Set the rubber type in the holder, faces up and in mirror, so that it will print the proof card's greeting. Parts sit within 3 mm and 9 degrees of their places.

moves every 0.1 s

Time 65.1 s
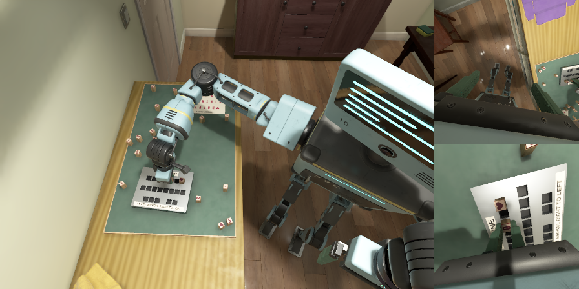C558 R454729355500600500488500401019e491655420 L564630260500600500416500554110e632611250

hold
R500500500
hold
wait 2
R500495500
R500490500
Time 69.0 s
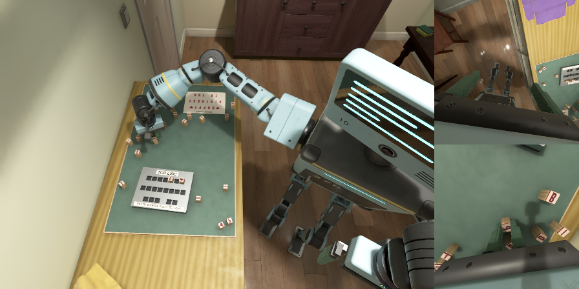C558 R431731406500600500408500460017e499647429 L564630260500600500416500554110e632611250

R500494500
R501487499500501500500
R503480494500506500500
R505475488500514500500
R507473479500526500500
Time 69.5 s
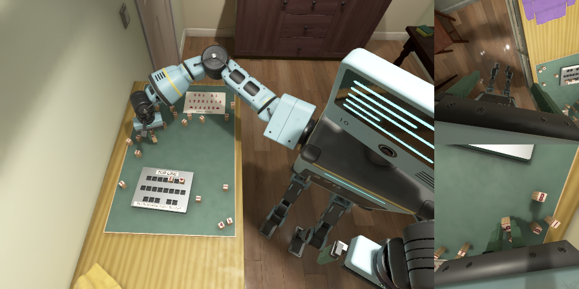C558 R433721402500600500403500475017e501644430 L564630260500600500416500554110e632611250

R511476471500536499500e502493500
R512484466500541499500e499492496
R512492464500543500500e496489491
R513498464500544499500e495491490
R513499464499545499500e494496491
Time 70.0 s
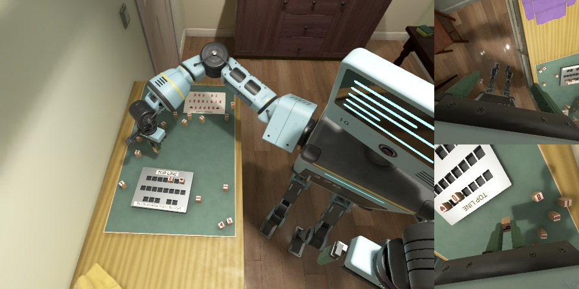C558 R439715383500600501414500552017e500639427 L564630260500600500416500554110e632611250

R513500464499545500500e493501492
R513501464500544500500
R513502464500544499500
R513504464499545499500
R512506466499543500500
